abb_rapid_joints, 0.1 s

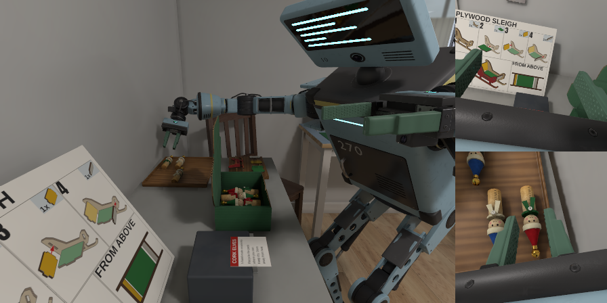R joints 112 63 -73 50 -55 74 -89, 640 -513 85, 43 58 -69, 89 -41 21, 31. L joints 71 35 7 142 -132 82 17, 510 263 330, 93 -36 -7, -37 -93 -6, 110. Torso joints 302. Base. Camera 781 495 396, -36 -87 -33, -92 38 -2
T_ROB_R: MoveAbsJ [111.8,62.5,-73.2,50.2,-54.8,74.1,-89.2], vmax, fine, tool0;
T_ROB_R: g_MoveTo 31.3;
T_ROB_L: MoveAbsJ [71.2,35.1,7.0,142.0,-132.1,81.9,16.9], vmax, fine, tool0;
T_ROB_L: g_MoveTo 110.0;
Set_torso [301.5];
Set_base [0.0,0.0,0.0];

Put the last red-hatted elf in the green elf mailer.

T_ROB_R: MoveAbsJ [108.4,60.5,-73.3,52.5,-55.2,68.1,-87.6], vmax, fine, tool0;
Set_base [0.1,0.1,0.0];
